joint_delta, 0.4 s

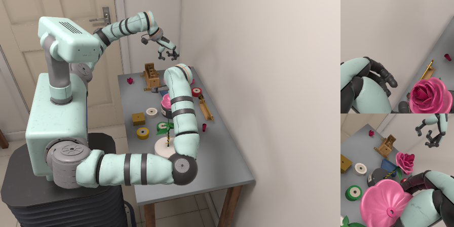R joints 90 37 -44 104 117 -96 37, 439 42 1091, 0 0 -100, 24 97 0, 74, tips 13 -9 104, 17 79 105, 4 77 105. L joints 56 85 -13 115 118 -102 60, 479 313 1108, -1 0 -100, -97 26 1, 16, tips 14 -20 90, 14 -59 91, 5 -37 62. Torso joints 213. Base. Camera 237 -749 1754, 17 73 -67, 97 -22 1

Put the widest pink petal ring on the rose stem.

R483517457539514487530485t500505501i500495500m500500500 L500500500500500500500501t500500500m500500499 B500500500
